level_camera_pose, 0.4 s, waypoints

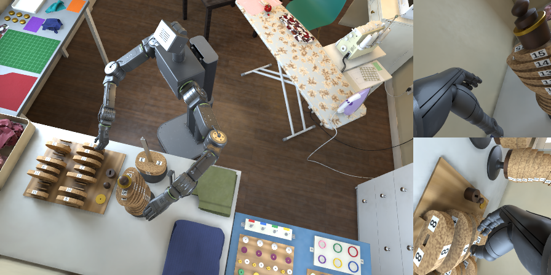R -516 1408 584, -74 61 -28, 50 23 -83, 27, tips 13 19 104, 18 59 106, 3 59 105, -10 60 102, -24 61 91. L -124 1119 188, -18 98 -11, 81 21 54, 81, tips 13 10 103, 18 -89 104, 3 -90 105, -11 -90 102, -24 -88 86. Base. Camera 1569, 7 90 42, 100 -8 0
R371852396426561472550523417027t500500500i500500500m500500500r500500500l500500500 L469780297482598489581521554081t500500500i500500500m500500500r500500500l500500500 B500500500

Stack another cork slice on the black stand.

R367852390436576490514499401027l500501500
